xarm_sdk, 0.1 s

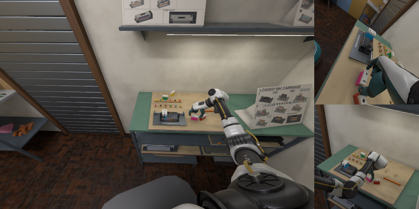R 477 -464 54, 0 0 -100, 58 81 0, 38, tips 15 10 124, 15 83 125, 6 43 74, -10 40 67, -21 39 59. Base. Camera 76 -31 665, 69 -22 -69, -31 -95 0
arm.set_servo_cartesian([477.4, -464.3, 53.9, -179.8, 0.2, 144.3])
arm.set_gripper_position(338)
arm.move_thumb(14.8, 10.2, 124.2)
arm.move_index(14.7, 83.3, 125.4)
arm.move_middle(6.4, 43.3, 74.4)
arm.move_ring(-9.9, 40.0, 66.6)
arm.move_little(-21.0, 39.5, 59.2)
base.move(0.0, 0.0, 0.0)

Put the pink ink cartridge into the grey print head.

arm.set_servo_cartesian([477.5, -464.6, 54.5, -179.7, 0.2, 144.4])
arm.set_gripper_position(326)
arm.move_thumb(14.9, 12.6, 124.2)
arm.move_index(14.7, 80.9, 125.4)
arm.move_middle(5.6, 43.3, 73.9)
arm.move_ring(-9.9, 40.1, 66.8)
arm.move_little(-21.2, 39.5, 58.4)
base.move(0.1, 0.1, 0.0)
